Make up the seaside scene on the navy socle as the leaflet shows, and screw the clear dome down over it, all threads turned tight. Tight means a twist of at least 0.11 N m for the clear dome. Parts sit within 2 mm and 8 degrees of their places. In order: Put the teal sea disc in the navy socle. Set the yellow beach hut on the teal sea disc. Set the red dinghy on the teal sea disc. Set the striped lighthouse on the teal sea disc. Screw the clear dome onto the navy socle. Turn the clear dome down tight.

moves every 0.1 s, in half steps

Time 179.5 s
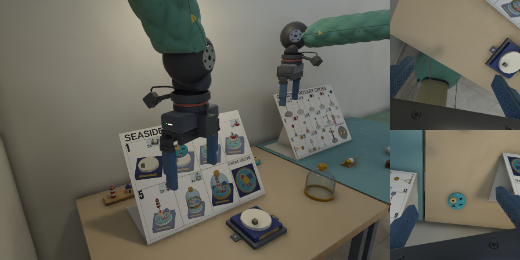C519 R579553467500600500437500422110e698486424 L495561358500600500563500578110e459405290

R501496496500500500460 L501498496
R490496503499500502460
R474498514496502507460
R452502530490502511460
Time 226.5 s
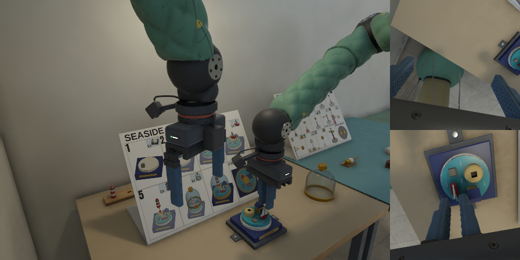C519 R540601390499600500449500586025e638496452 L497564350500600500563500578110e462403290

R461400510e489458501
R433402522e461452504
R405414531
R390426537
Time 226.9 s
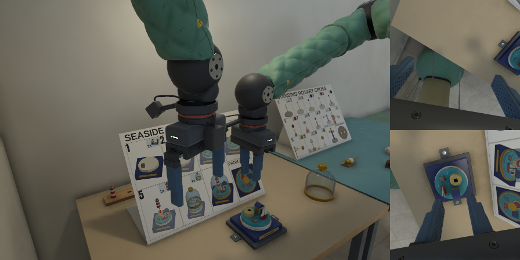C519 R528582395499600500449500586033e632486452 L497564350500600500563500578110e461403290

R384432537
R382428538502498501500e409462501
R386430537e408460496
R382426538502500501500
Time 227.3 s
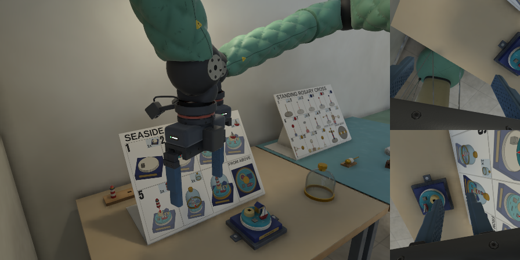C519 R503568404500600500449500586033e614478453 L497564350500600500563500578110e462403290

R386430537
R383430539e408478490
R383432539e408474486
R381432540e403478482
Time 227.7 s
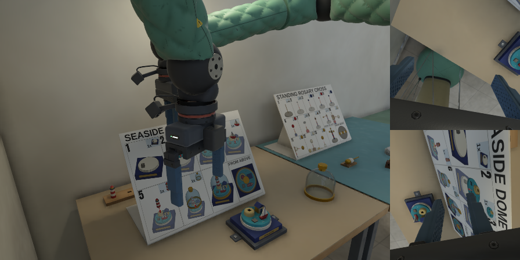C519 R479553413500600500449500586033e596471451 L497564350500600500563500578110e462402291

R379446539e398490478
R375460540e391498474
R376496541e386512470
R376528541
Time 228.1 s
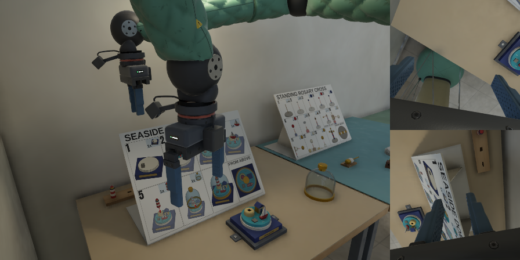C519 R453546422500600500449500586033e575469446 L497564350500600500563500578110e462403291

R388562538
R402582534
R423594527
R440596520
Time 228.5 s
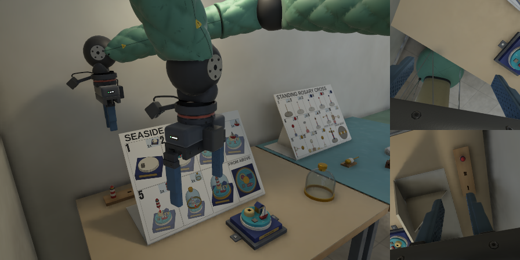C519 R431562430501600499449501586033e556479440 L497564350500600500563500578110e463402291

R462594512
R477590507e449564476
R487586502e456560479
R494580500e464554481
